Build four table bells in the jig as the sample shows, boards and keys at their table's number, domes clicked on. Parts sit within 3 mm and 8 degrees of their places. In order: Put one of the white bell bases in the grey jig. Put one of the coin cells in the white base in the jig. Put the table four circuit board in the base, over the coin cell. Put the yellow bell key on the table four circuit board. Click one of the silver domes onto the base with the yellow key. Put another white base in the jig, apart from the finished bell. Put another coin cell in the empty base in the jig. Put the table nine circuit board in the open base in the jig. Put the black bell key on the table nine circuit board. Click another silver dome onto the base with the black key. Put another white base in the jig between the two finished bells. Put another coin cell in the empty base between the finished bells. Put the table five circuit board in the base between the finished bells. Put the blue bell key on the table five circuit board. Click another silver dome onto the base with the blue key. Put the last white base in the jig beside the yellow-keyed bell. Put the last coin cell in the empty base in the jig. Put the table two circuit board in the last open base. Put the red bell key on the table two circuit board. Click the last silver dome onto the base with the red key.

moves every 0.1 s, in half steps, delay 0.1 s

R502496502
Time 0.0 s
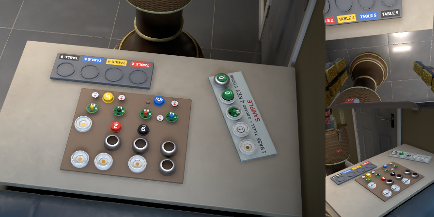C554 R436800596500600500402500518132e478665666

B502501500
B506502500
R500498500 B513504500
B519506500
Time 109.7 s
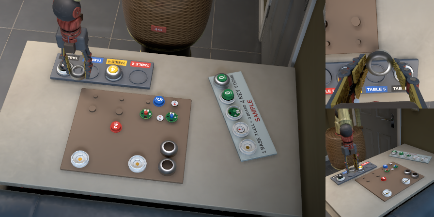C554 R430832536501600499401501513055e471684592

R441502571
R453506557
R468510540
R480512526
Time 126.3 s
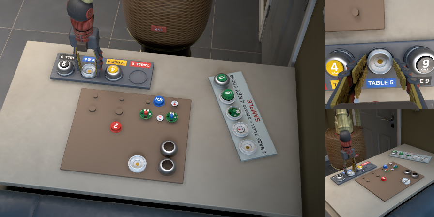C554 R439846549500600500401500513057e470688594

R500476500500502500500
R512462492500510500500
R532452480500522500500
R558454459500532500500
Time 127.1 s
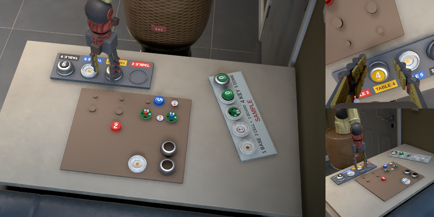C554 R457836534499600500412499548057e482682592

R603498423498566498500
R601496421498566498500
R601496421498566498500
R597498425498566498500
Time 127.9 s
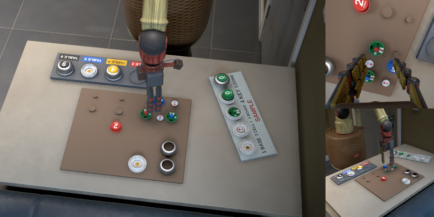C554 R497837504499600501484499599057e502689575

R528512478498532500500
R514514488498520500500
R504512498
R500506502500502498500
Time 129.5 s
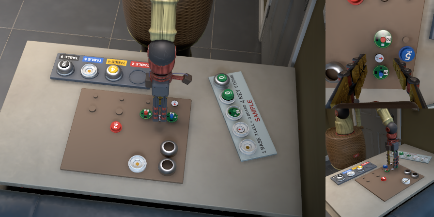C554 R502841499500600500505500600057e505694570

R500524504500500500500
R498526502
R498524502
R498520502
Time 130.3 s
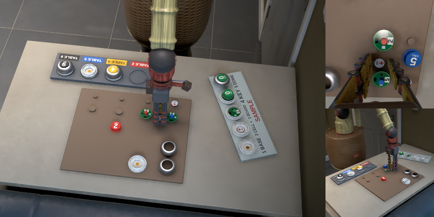C554 R502849499500600500505500600035e505700567

hold
R498498502500500500482
hold
hold
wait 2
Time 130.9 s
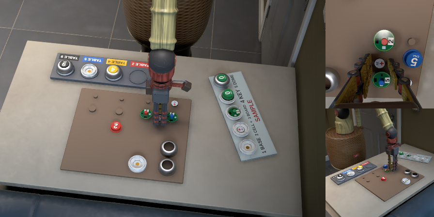C554 R502850499500600500505500600034e505700567

hold
hold
hold
hold
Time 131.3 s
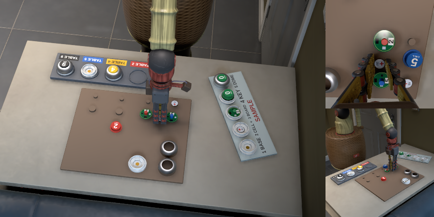C554 R502850499500600500505500600022e505700567

R500498504500500500493
R500496502500500500504
R498490502
R498480502
R498466502
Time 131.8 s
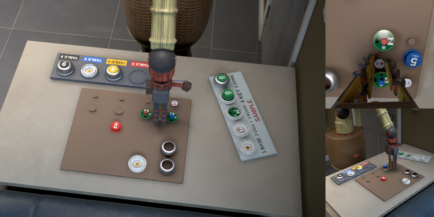C554 R502849499500600500505500600022e505700567

R496454504500496500500
R488444510500484500500
R478440518500474500500
R462448530500464500500
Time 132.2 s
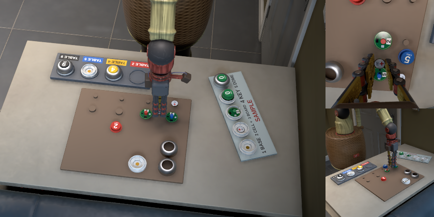C554 R501840500500600499497501600022e505694571

R452464541502454500500
R446480545502446500500
R444488543500440500500
R442494547500432500500
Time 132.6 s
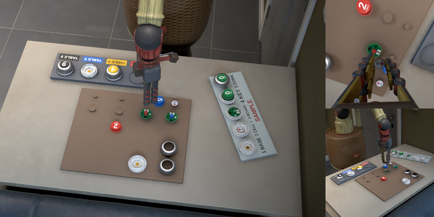C554 R491834508500600500464500593022e501687578

R442494547500428500500
R442498547502422500500
R442498547502418502500
R442498547500416502500
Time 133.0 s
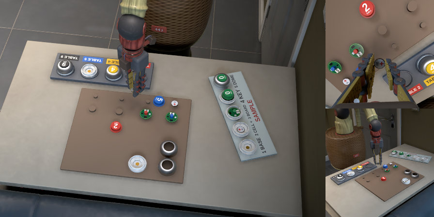C554 R479833517500600500421500561022e495684583

R444496547500414500500
R444496547500412500500
R444498547500412500500
R442496547500412500500
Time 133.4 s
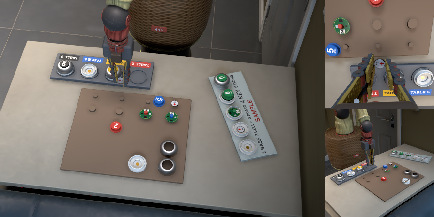C554 R467833527500600499400501504022e489682588

R444496547500412502500
R444498547500416502500
R444498545500418502500
R444498547500422500500
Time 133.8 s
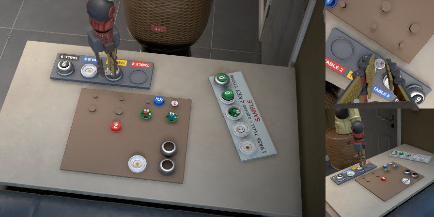C554 R455833536500600499416500445022e483681593

R444498547500426502500
R448500543500432502500
R456500536500438502500
R464504530502446500500
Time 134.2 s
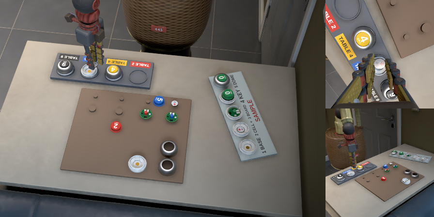C554 R444834545500600499455499411022e477680597

R472506524502452502500
R482510516500462502500
R494510510500472500500
R500508504500484500500
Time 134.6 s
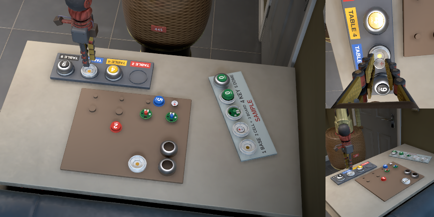C554 R438836549500600500485500401022e474681599

R500504502
hold
R502498502
hold
hold
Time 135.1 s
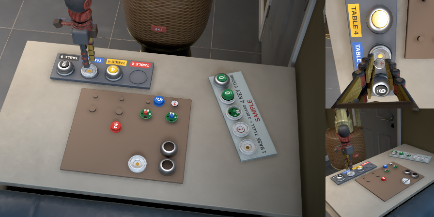C554 R438837549500600500490500401022e473682598

hold
hold
R504496500
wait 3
R502502500
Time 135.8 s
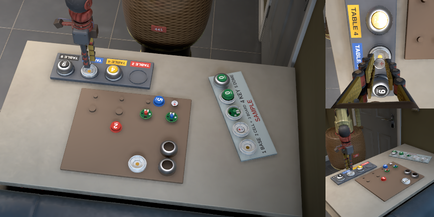C554 R438837549500600500490500401022e473682598

R502508500
R502514500
R502514500
R502514502
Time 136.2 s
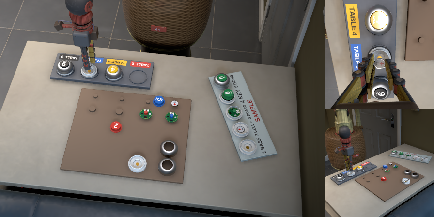C554 R438840549500600500490500401022e472684597

R502514502
R502512502
R502506502
R502502502
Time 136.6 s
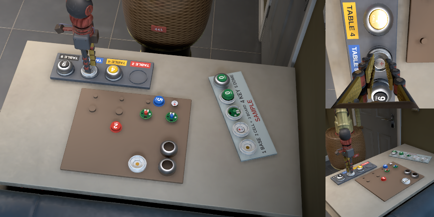C554 R439843549500600500490500401022e471686595

R502502502
hold
hold
hold
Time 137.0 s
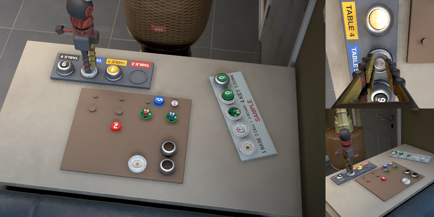C554 R439844549500600500490500401022e471686594

R502498502500500500510
R502498502500500500509
hold
hold
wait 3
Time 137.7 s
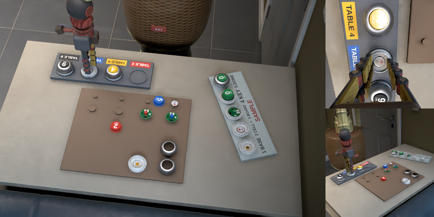C554 R439844549500600500490500401031e471686594

hold
R504482500500502500500
R510468496500504500500
R530460480500508500500
R558464465500512500500
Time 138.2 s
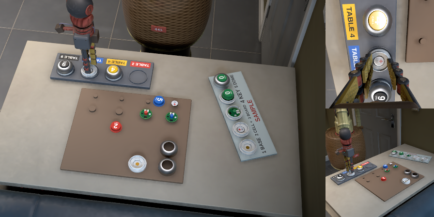C554 R439841548500600500488500401031e472685596

R585474443500516502500
R605484431500520500500
R615494423500522500500
R615496425498524498500
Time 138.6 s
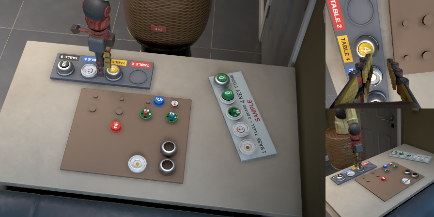C554 R455836537499600500477500403031e482682592

R613498425498524498500
R613496427498524498500
R613498425500524498500
R611498425498524498500
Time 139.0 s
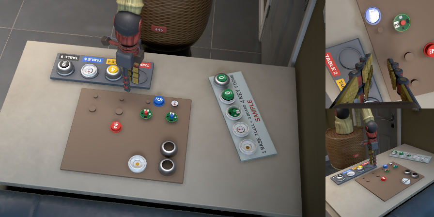C554 R479836521499600500461500408031e494684584

R603500431498524498500
R591498439498522498500
R575500449498520498500
R560506459498518498500
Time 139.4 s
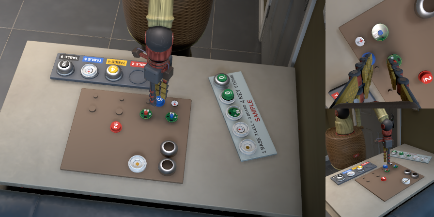C554 R501836507499600500445500416031e506688577

R542512472498514498500
R526514482500510498500
R510512492
R502508500
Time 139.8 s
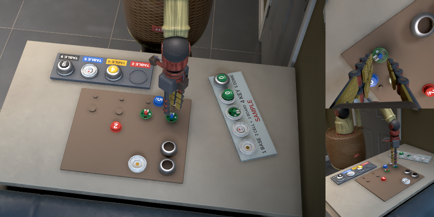C554 R512839500499600500437500422031e511693572

R498504504
hold
hold
hold
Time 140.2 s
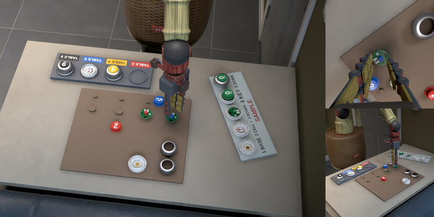C554 R512841500500600500436500423031e511694571

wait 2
R496496502
hold
R496496502
hold
